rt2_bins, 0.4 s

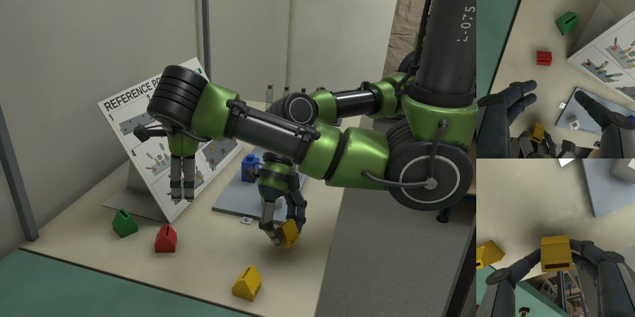R 283 135 44, -21 6 -98, -25 -97 -1, 34, tips 0 -25 144, 12 26 146, -12 26 146. L 467 202 151, 15 -14 -98, 45 -87 20, 58, tips 0 38 145, 12 -37 146, -12 -37 147. Base. Camera 81 751 550, 39 -79 -47, -90 -44 0

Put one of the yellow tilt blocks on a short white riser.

0 144 50 154 129 133 84 216 128 127 129 128 129 128 128 129 128 128 128 128 128 128 128 137 128 128 128 128 128 128 128 128 128 128 128 128
